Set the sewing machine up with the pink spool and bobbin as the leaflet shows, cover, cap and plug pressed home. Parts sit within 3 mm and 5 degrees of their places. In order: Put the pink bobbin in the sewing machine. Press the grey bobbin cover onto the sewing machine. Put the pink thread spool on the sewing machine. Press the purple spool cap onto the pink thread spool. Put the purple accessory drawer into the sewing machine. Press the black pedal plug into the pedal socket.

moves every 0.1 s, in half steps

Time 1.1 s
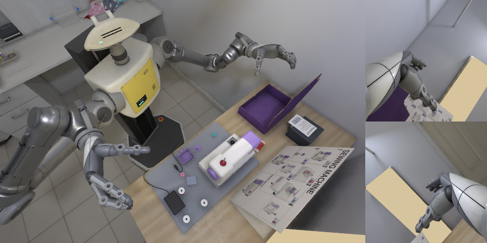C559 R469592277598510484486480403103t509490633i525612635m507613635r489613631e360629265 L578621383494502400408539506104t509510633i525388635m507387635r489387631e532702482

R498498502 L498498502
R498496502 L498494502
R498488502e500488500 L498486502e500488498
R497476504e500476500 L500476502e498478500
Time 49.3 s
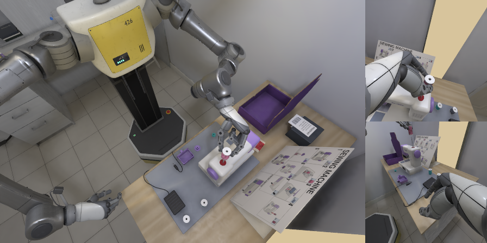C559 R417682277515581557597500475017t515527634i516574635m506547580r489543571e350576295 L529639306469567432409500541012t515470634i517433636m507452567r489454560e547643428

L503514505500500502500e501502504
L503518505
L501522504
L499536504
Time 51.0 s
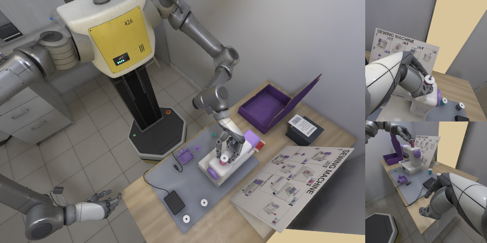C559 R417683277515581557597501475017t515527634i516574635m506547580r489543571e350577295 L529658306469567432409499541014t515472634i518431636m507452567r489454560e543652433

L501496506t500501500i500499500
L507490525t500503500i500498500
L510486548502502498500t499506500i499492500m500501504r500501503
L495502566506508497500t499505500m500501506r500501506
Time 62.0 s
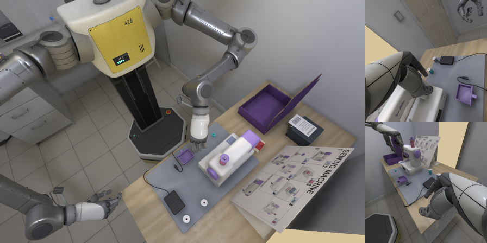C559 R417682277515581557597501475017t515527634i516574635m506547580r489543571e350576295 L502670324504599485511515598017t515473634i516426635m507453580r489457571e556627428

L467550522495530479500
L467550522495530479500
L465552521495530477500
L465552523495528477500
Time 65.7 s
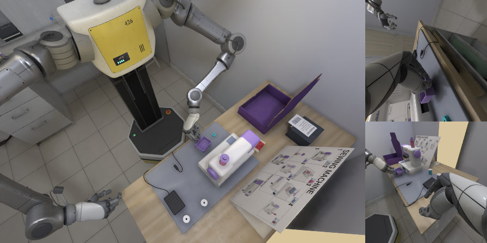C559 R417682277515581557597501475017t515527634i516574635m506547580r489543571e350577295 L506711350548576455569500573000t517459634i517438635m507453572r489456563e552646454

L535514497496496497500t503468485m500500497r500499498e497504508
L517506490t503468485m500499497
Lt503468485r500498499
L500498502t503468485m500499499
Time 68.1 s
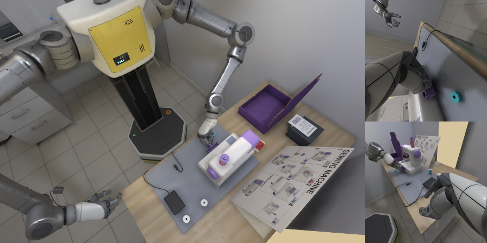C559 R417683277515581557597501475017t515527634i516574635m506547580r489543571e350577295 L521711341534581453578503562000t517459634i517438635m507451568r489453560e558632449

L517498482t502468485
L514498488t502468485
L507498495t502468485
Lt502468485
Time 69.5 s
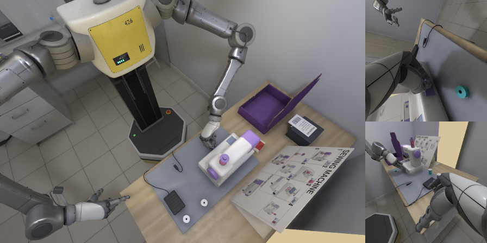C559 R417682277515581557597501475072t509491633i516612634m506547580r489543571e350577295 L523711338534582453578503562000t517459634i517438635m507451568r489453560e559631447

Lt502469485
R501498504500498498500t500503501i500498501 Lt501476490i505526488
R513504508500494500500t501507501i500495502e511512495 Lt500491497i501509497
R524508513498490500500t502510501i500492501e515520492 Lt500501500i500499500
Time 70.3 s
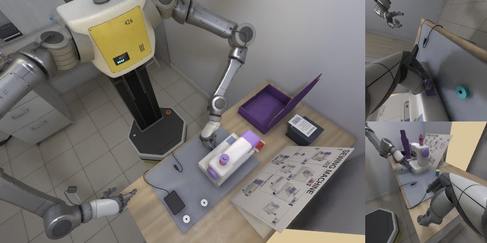C559 R427687282507581558599500489047t512509632i516598636m506547580r489543571e354583293 L523711338534582453578503562002t517462634i517436635m507451568r489453560e559631447

R547520527498480500500t502509492i500497499e538534489 Lt499508500i499493500m500501503r500501503
R547522527496480499500t503509491i500493496e540536489 L499496504t498510500i499493500m500502505r500501506
R549520527496480499500t502510494i500490492e540542491 L487488518t498510501i499496500m500501508r500501506e500498500
R549520527498480500500t502509497i500491490e546542490 L477474533t499508501m500500505r500501506
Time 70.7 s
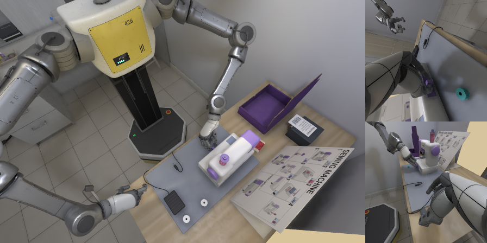C559 R437692287498582557600500504029t515521622i517587629m506547580r489543571e362590290 L521709340534582453578503562015t515472634i516429635m507453575r489455567e559631448

R549520529498480500500i500491492 L476456541503492505500t500501500r500502504
R549520529496480497500i501491496 L487444539509484509500t500497500m499500502r500502503
R549520527496480497500i501490499 L502450531513478512500m499500502r500501502
R549520527498480500500t500502500i500495500 L513466524514474516500m500500502
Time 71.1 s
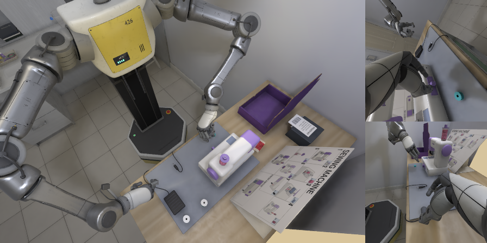C559 R447697292490583554598499520019t516525622i517575624m506547580r489543571e373597289 L520699347534587463569504572013t515470634i516429635m507453577r490457571e562622451

R549520527498480500500t500503500i500496500 L518474519514472518500m500500502
R549520527496480499500t499497500i500496500 L522476517511472520500m500500502
R547520527496480499500t500500499i501493498m500500498r500500498e558538506 L520476519509472519500m500500502
R547520527496480497500t500503500i500499500m500501500r500500501 L521476521507472519500
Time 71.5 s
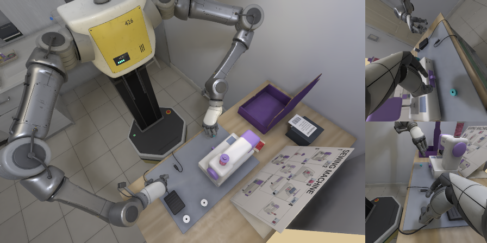C559 R458702297482584551594500535016t516525622i518570623m506547579r489543570e386602289 L524695352526594477552506585013t515470634i516429635m507454579r490457571e564616454

R547520529496480497500t500503500i500499500r500500501 L519476521507472521500
R547520529498480500500t500500501i500502501m500500502 L520478519507472521500
R547522527498480500500t500499500 L520478519507472521500
R547522527496480497500t500502500 L522478519507472521500
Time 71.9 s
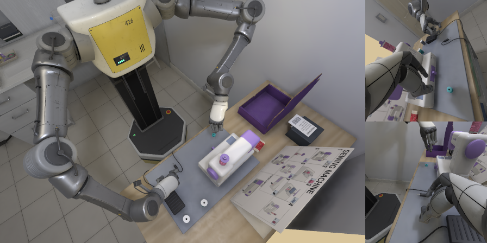C559 R468707303475585546587499549016t516527622i518572624m506547580r489543571e399609292 L528690356515598487531508595013t515470634i516429635m507454580r490457571e565612459

R545520526496480497500 L521476521507472521500
R543518526496482499500 L519476521507472521500
R537516523498484500500 L519478521505472521500e504472519
R530512518498486500500 L519478521505472521500e502472514
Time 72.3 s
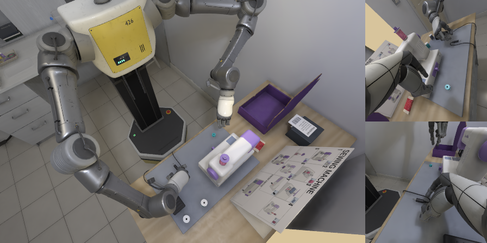C559 R477711307470586541580500560014t516529622i518572624m506547580r489543571e412615297 L533686360500600493510507599013t515470634i516429635m507454580r490457571e566606465

R524512515498490498500e533534525 L520478519507474519500e504476519
R518508513498492498500e526534520 L520478519507474519500e502480518
R509504509498494500500e516524514 L514484516506478517500e500484514
Re509512507 L509488511503486510500e501488508
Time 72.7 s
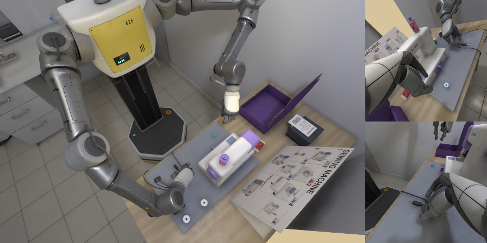C559 R481713309468587538577500564014t516529622i518572624m506547580r489543571e417620300 L536682364488599497491502600013t515470634i516429635m507454580r490457571e566602470

L503492505501494504500
L500496502
hold
L496498501500500500500
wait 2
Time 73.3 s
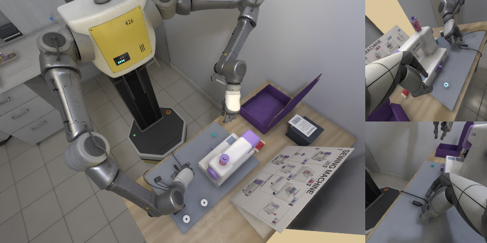C559 R481713309468587538577500564014t516529622i518572624m506547580r489543571e417620300 L537682365486599497490501599013t515470634i516429635m507454580r490457571e566601470

R496498499 L496498499
R494498499
hold
hold
hold
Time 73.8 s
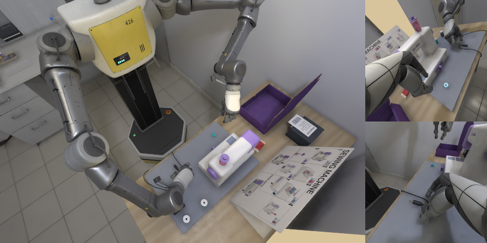C559 R480713309468587538577500564014t516529622i518572624m506547580r489543571e416620300 L536682364486599497490501599013t515470634i516429635m507454580r490457571e566601470

R485512520t500503500i500496500
R473526535t501505500i500495500
R476526527i501495500 L496498499
R488518513t501505500i501494500
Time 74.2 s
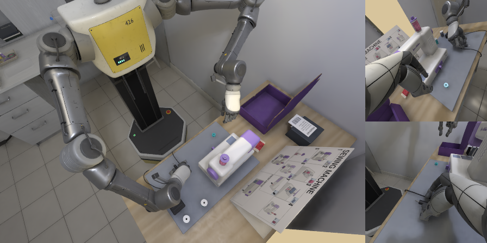C559 R477717314468587538577500564007t517533622i518568624m506547580r489543571e413621299 L536682364486599497490501599013t515470634i516429635m507454580r490457571e566601470

R495512505t501505500i501494500
R498506502t501505500i500494500
Rt500499500i500494500
R498500502t500501500i500498499
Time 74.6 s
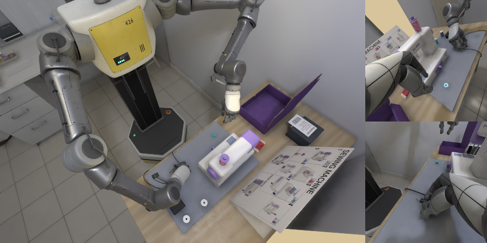C559 R477719314468587538577500564001t517537622i519562625m506547580r489543571e414622300 L536682364486599497490501599013t515470634i516429635m507454580r490457571e566601470

Rt500504499i500497498m500500499r500500499
Rt501508498i501495497m500500496r500500497
R496496501500502500500t501511496i502491495
R498486502500504500500t502522491i504481488m500500496r500500497
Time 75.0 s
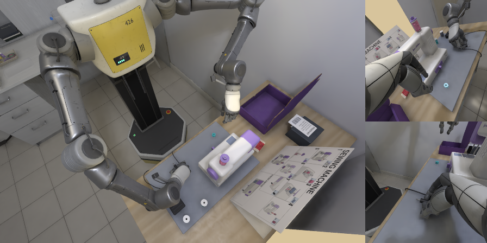C559 R476719314468587538577500564000t518538622i519561624m507547577r489544569e413622299 L536682364486599497490501599013t515470634i516429635m507454580r490457571e566601470

R500476502500508500500t504532483i507471478m500500497r500500497
R501478504499518504500t504534481i507469476m500500497r500500497 L498498502
R503486505499528506500t504535480m500500497r500500497
R507488505497534506500t504535480m500500497r500501497
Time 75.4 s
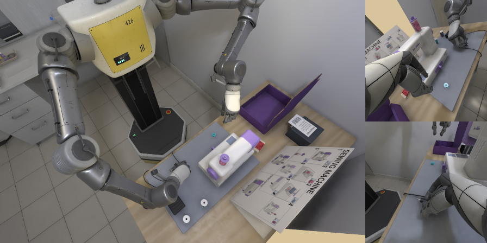C559 R477716315471586542584503553000t518540622i519560623m507547573r489544565e409618297 L536682364486599497490501599013t515470634i516429635m507454580r490457571e566601470

R507488505497538506500t504534480m500500497r500501497
R505488507499538506500t504534480m500500497r500501497
R505488507499536506500t504534480m500501498r500501498
R505490507499538506500t504534480m500501498
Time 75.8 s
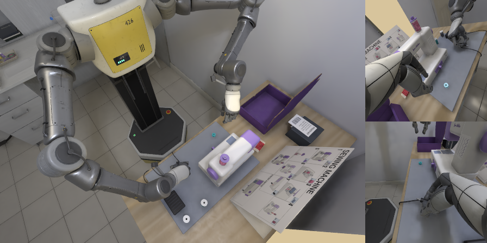C559 R480713316479585548596508528000t518540622i519561623m507547569r489545561e403613294 L536682364486599497490501599013t515470634i516429635m507454580r490457571e566601470

R505492507499538506500t504534480m500501499r500502499
R505492509501536506500t504534480m500501499
R507492507501536506500t504534479
R507494507503538505500t504534479
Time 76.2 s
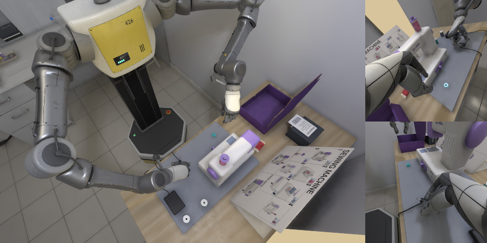C559 R482712318488584553599513501000t518540622i519561623m507548568r489547560e398610292 L536682364486599497490501599013t515470634i516429635m507454580r490457571e566601470

R505496507503538505500t504534479
R505498507503538505500t504534479
R505498507505536505500t504534479
R505498509505536505500t504534479
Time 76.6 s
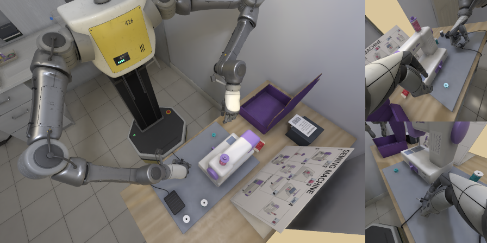C559 R484712319501582557595518474000t518540622i519561623m507549568r489547560e393610291 L536682364486599497490501599013t515470634i516429635m507454580r490457571e566601470

R505498509506538503500t504534479
R505498507508538503500t504534479
R505498507508536503500t504534479
R505500509508536503500t504534479
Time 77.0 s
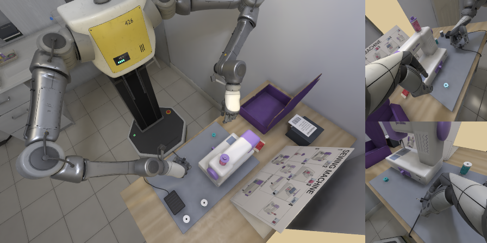C559 R486711320513579559585522452000t518540622i519561623m507549568r489547560e388613291 L536682364486599497490501599013t515470634i516429635m507454580r490457571e566601470

R505500509508538503500t504534479
R505502509508538503500t504534479
R505502509508536503500t504534479
R505500511508536503500t504534479
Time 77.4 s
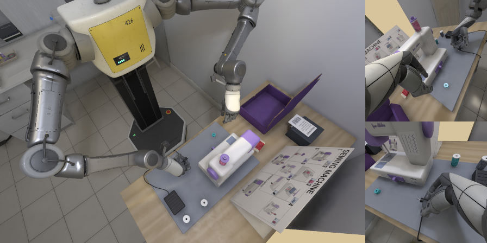C559 R488712322529576558566528430000t518540622i519561623m507549568r489547560e384620292 L536682364486599497490501599013t515470634i516429635m507454580r490457571e566601470

R505500511508536501500t504534479
R507502511508536501500t504534479
R507502509508536503500t504534479
R507500511508538503500t504534479
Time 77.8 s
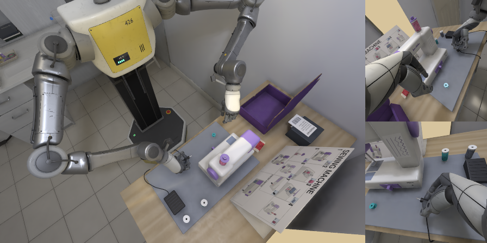C559 R490712324543573553544534417000t518540622i519561623m507549568r489547560e382627295 L536682364486599497490501599013t515470634i516429635m507454580r490457571e566601470

R507500511508538501500t504534479e489558525
R507502511508536503500t504534479e483574534
R504502513510536503500t504534479i507469477e486578541
R505500511508538503500t504534479e490580545
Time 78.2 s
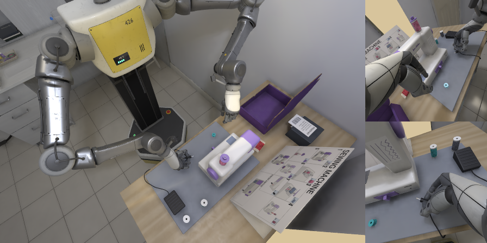C559 R492712325555571544519541411000t518540622i519561623m507549568r489547560e379641301 L536682364486599497490501599013t515470634i516429635m507454580r490457571e566601470

R507500511508538501500t504534479e497582552
R508502513508536501500t504534479e502584561
R508502513508536503500t504534479e507582568
R509500511508538503500t504534479e514580575
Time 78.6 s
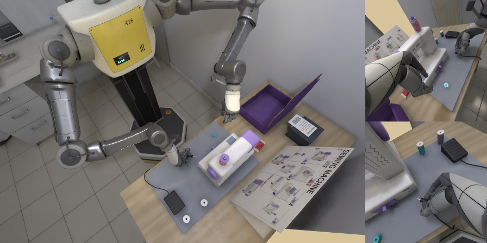C559 R494713327563570534497546411000t518540622i519561623m507549568r489547560e378658314 L536682364486599497490501599013t515470634i516429635m507454580r490457571e566601470

R509500511508538503500t504534479e519578581
R508502513508538503500t504534479e525576586
R510502514508536501500t504534479e532570591
R511500512506536501500t504534478e537562598
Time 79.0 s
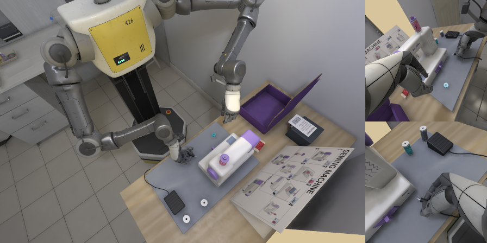C559 R497713328570569519469553421000t518540622i519561623m507549568r489547560e383674331 L536682364486599497490501599013t515470634i516429635m507454580r490457571e566601470

R511500512506538503500t504534478e544554603
R510500514508538503500t504534478e550542594
R510500514508538503500t504534478
R511500510506536503500t504534478
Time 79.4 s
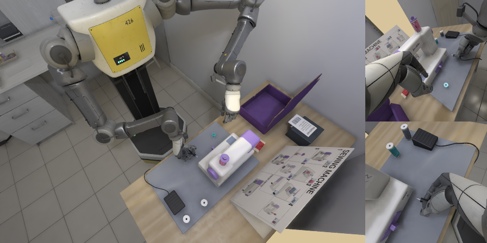C559 R499713330571570504448556436000t518540622i519561623m507549568r489547560e392683350 L536682364486599497490501599013t515470634i516429635m507454580r490457571e566601470

R514500504506530503500t504534478
R517498492504520501500t504534478
R521498483502510500500t504534478
R514498488t504534478
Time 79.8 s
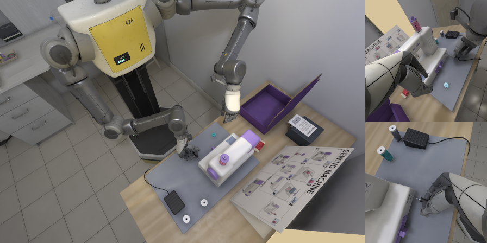C559 R503714328570571494437557447000t518541622i519561623m507549568r489547560e400683354 L536682364486599497490501599013t515470634i516429635m507454580r490457571e566601470

Rt504534478
Rt504534478
R496498499t504534478
Rt504534478
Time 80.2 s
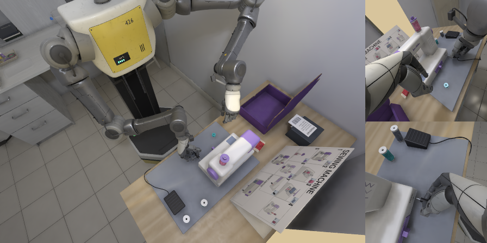C559 R503713328570571494437557447000t518541622i519561623m507549568r489547560e400683354 L536682364486599497490501599013t515470634i516429635m507454580r490457571e566601470

Rt504534478
Rt504534478i507468477
R498498498t504534478
Rt504534478
Rt504534478
Rt504534478
Rt504534478
R500498500t504534478
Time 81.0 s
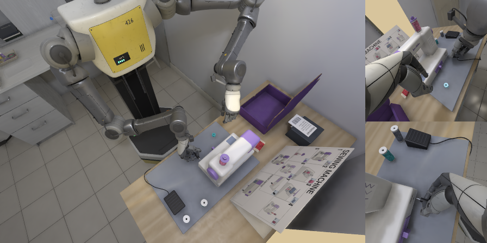C559 R504714327570571494437557447000t518541622i519561623m507549568r489547560e400683354 L536682364486599497490501599013t515470634i516429635m507454580r490457571e566601470

R505496497502496500500t504534478
R507496495t504534478
R505496493500498500500t504534478
R505498493t504534478
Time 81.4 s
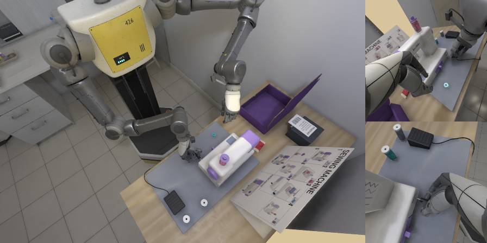C559 R505713326570572496438557446000t518541622i519561623m507549568r489547560e402682353 L536682364486599497490501599013t515470634i516429635m507454580r490457571e566601470

R505498493t504534478
R503498494t504534478e508494489
Rt503534478
Rt503534478i507468478
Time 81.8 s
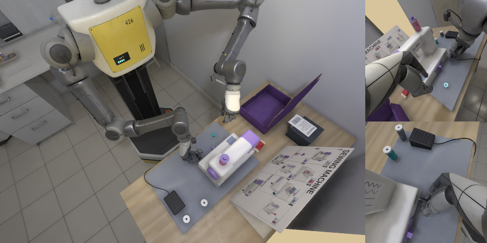C559 R506713325570572496438557446000t518541622i519561623m507549568r489547560e402682352 L536682364486599497490501599013t515470634i516429635m507454580r490457571e566601470

Rt503534478
Rt503534478
R503498494t503534478
R507498491t503534478
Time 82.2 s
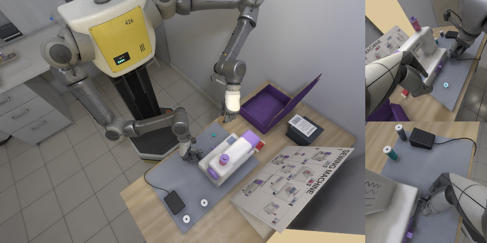C559 R506713325570572496438557446000t518541622i519561623m507549568r489547560e403681351 L536682364486599497490501599013t515470634i516429635m507454580r490457571e566601470

R510500487t503534477
R510500487t503534478
R510498487t503534478
Rt503534478
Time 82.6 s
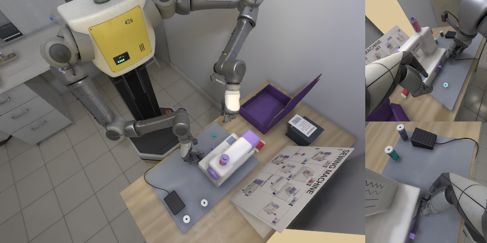C559 R507713324570572496438557446000t518541622i519561623m507549568r489547560e404681351 L536682365487599497490502599013t515470634i516429635m507454580r490457571e566601470

Rt504533480i508467475
Rt504533480
Rt504533480
Rt505533480
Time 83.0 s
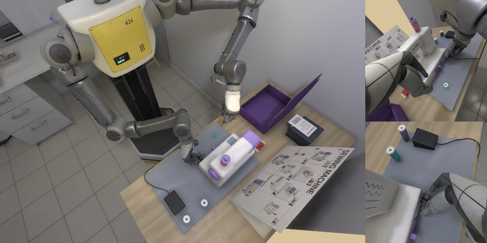C559 R508713323570572496438557446000t518541622i519561623m507549568r489547560e404680351 L536682364486599497490501599013t515470634i516429635m507454580r490457571e566601470

Rt505533480i508468475
Rt505533479
Rt505533479 L496500497500498500500t500498500i500502500
Rt505533480 L495504489499490504500t501496500i501505500
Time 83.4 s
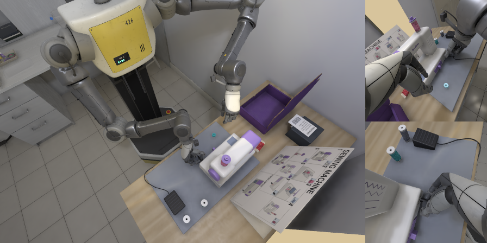C559 R508713323570572496438557446000t518541622i519561623m507549568r489547560e405680350 L536682364486599497488501599011t515469634i516430635m507454580r490457571e566601470

R498500500t505533480 L493508479497482510500t500491498i501509498m500499500r500500499
Rt505533480 L492514469496476514500t500499500i500501500m500499501r499500500
Rt505534480 L491516460494470515500t500499500i500501500
Rt505534480 L490518458492468515500t501487496i502513496m500500498r500500498
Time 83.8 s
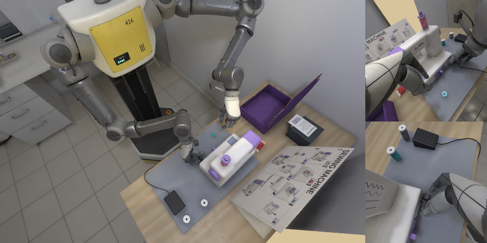C559 R508713323570572496438557446000t518540622i519561623m507549568r489547560e405680350 L535685356477597490469502595004t516464634i517435635m507453580r489457571e565610467

Rt505534480 L490518458492468515500t500501500i500500501m499500500r501500500
Rt505534480i508468476 L491518460490466515500t500495499i501504499m500500499
Rt505534480 L489518460488466513500t499507502i499492502m500500501
Rt505534480 L489520460488468513500e476572483
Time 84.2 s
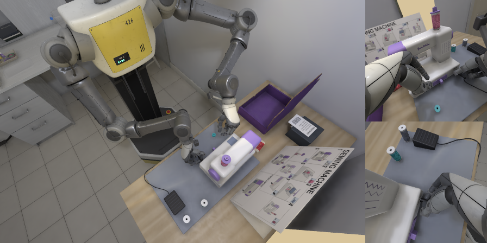C559 R508713323570572496438557446000t518540622i519561623m507549568r489547560e405680350 L533689347470593477447504585001t517462633i518437635m507453580r490457571e562625464

Rt505534479 L487520460488468513500
Rt505534479 L487518460488468513500
Rt505534479 L489518460488468513500
Rt505534479 L487518460488468513500
